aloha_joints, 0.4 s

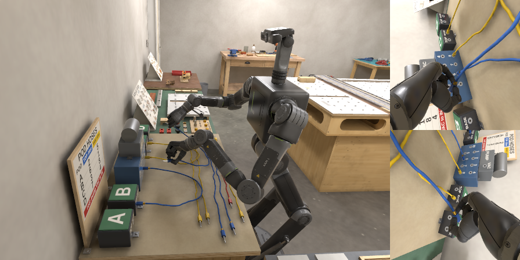R joints 6 55 -10 113 54 -50 -55, 478 -349 113, 59 -33 -74, 43 90 -5, 2, tips 19 35 105, 18 58 108, 7 45 62, -10 44 56, -22 42 51. L joints 26 19 -41 115 9 -73 -31, 483 65 115, 61 32 -72, -41 91 5, 2, tips 19 -35 105, 19 -58 108, 6 -46 62, -10 -43 56, -22 -42 51. Torso joints 384. Base. Camera 483 1093 784, -10 -90 -43, -99 9 5
[0.448, 0.328, -0.724, 2.015, 0.157, -1.269, -0.541, 0.02, 0.019, -0.035, 0.105, 0.019, -0.058, 0.108, 0.006, -0.046, 0.062, -0.010, -0.043, 0.056, -0.022, -0.042, 0.051, 0.106, 0.962, -0.168, 1.964, 0.936, -0.865, -0.957, 0.02, 0.019, 0.035, 0.105, 0.018, 0.058, 0.108, 0.007, 0.045, 0.062, -0.010, 0.044, 0.056, -0.022, 0.042, 0.051, 0.384, 0.000, 0.000, 0.000]

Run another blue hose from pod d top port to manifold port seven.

[0.659, 0.230, -0.836, 1.555, 0.631, -0.959, -0.916, 0.00, 0.020, -0.057, 0.092, 0.023, -0.036, 0.091, 0.006, -0.046, 0.062, -0.011, -0.043, 0.055, -0.021, -0.042, 0.051, 0.451, 0.863, -0.362, 1.417, 1.537, -1.022, -1.759, 0.00, 0.021, 0.057, 0.092, 0.024, 0.036, 0.091, 0.007, 0.045, 0.062, -0.010, 0.043, 0.055, -0.022, 0.042, 0.051, 0.384, 0.000, 0.000, 0.000]
